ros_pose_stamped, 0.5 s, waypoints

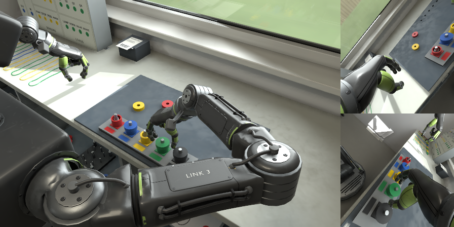R 405 -81 72, -1 -1 -100, -8 100 -1, 59, tips 15 10 124, 24 84 125, 6 84 125, -10 40 66, -22 39 59. L 408 320 159, -1 0 -100, -94 34 1, 31, tips 15 -24 124, 24 -70 125, 6 -70 125, -10 -40 66, -21 -39 60. Base. Camera -62 -485 709, 59 48 -65, 61 -79 -2
right_pose: {position: {x: 0.4054, y: -0.0807, z: 0.0724}, orientation: {x: 0.042, y: -0.999, z: 0.005, w: 0.007}}
right_gripper: {position: 0.0585}
right_thumb: {thumb_x: 0.0154, thumb_y: 0.0102, thumb_z: 0.1243}
right_index: {index_x: 0.0240, index_y: 0.0837, index_z: 0.1252}
right_middle: {middle_x: 0.0059, middle_y: 0.0837, middle_z: 0.1254}
right_ring: {ring_x: -0.0098, ring_y: 0.0403, ring_z: 0.0659}
right_little: {little_x: -0.0215, little_y: 0.0390, little_z: 0.0595}
left_pose: {position: {x: 0.4080, y: 0.3196, z: 0.1591}, orientation: {x: 0.574, y: -0.819, z: -0.004, w: 0.006}}
left_gripper: {position: 0.0306}
left_thumb: {thumb_x: 0.0147, thumb_y: -0.0242, thumb_z: 0.1244}
left_index: {index_x: 0.0241, index_y: -0.0698, index_z: 0.1255}
left_middle: {middle_x: 0.0064, middle_y: -0.0698, middle_z: 0.1248}
left_ring: {ring_x: -0.0097, ring_y: -0.0403, ring_z: 0.0659}
left_little: {little_x: -0.0213, little_y: -0.0386, little_z: 0.0598}
base: {forward: 0.0000, left: 0.0000, turn_left: 0.000}

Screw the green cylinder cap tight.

right_pose: {position: {x: 0.4071, y: -0.0792, z: 0.0719}, orientation: {x: 0.520, y: -0.854, z: 0.000, w: 0.006}}
right_thumb: {thumb_x: 0.0155, thumb_y: 0.0094, thumb_z: 0.1243}
right_index: {index_x: 0.0240, index_y: 0.0836, index_z: 0.1252}
right_middle: {middle_x: 0.0059, middle_y: 0.0846, middle_z: 0.1253}
right_little: {little_x: -0.0213, little_y: 0.0390, little_z: 0.0595}
left_pose: {position: {x: 0.4083, y: 0.3202, z: 0.1583}, orientation: {x: 0.574, y: -0.819, z: -0.004, w: 0.006}}
left_thumb: {thumb_x: 0.0147, thumb_y: -0.0238, thumb_z: 0.1243}
left_middle: {middle_x: 0.0063, middle_y: -0.0697, middle_z: 0.1247}
left_little: {little_x: -0.0210, little_y: -0.0391, little_z: 0.0594}
base: {forward: 0.0001, left: -0.0002, turn_left: 0.000}
